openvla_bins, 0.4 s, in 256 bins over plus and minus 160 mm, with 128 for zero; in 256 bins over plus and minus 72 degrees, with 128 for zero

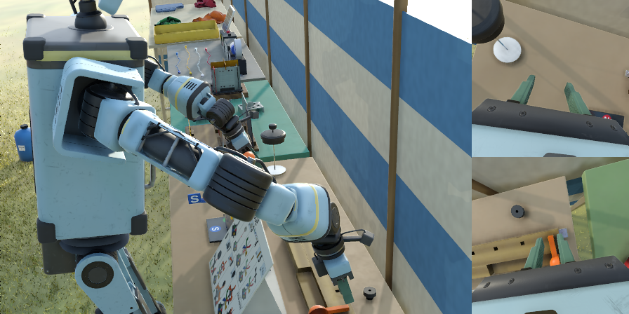R 249 308 1361, 34 85 40, 12 39 -91, 27. L 68 15 1974, 56 74 38, 11 38 -92, 60. Base. Camera 1644, -7 -91 -41

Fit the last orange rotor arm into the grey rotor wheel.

129 148 138 128 129 128 61 128 128 128 128 128 128 138 128 128 128
